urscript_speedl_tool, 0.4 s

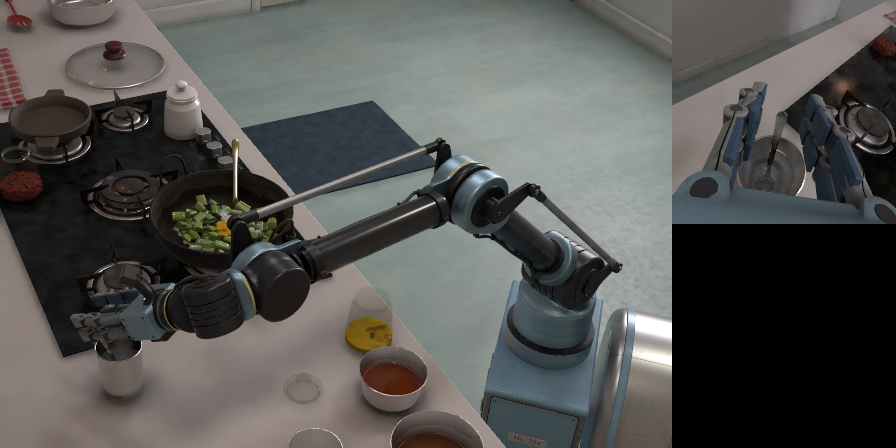R -334 1084 1177, -79 47 39, 44 0 90, 45. Camera 2144, 3 60 80, 100 -5 0

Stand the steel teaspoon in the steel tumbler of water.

speedl(in_tool([0.013, -0.001, -0.090, 0.00, -0.01, 0.00]), a=5)
rq_move(134)
